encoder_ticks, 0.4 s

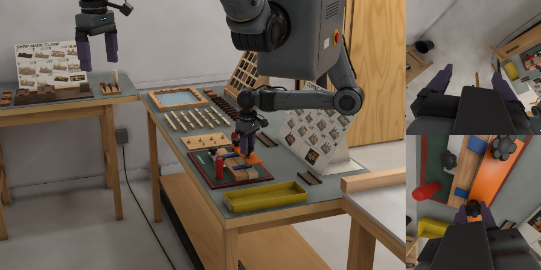R joints -30 3 -5 120 -5 -90 24, 257 -216 109, 0 0 -100, -22 -97 0, 34. L joints 0 135 4 111 -74 43 119, 371 466 593, 0 0 -100, 0 -100 0, 94. Torso joints 742. Base. Camera -460 1457 883, 45 -82 -36, -88 -47 -2
1708,2079,1991,3419,1986,1018,2322,34,2050,3583,2094,3311,1207,2533,3402,94,742,0,0,2048

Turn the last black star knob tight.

1718,2128,1910,3419,2225,1017,2742,1,2050,3583,2094,3311,1207,2533,3401,94,743,0,0,2048
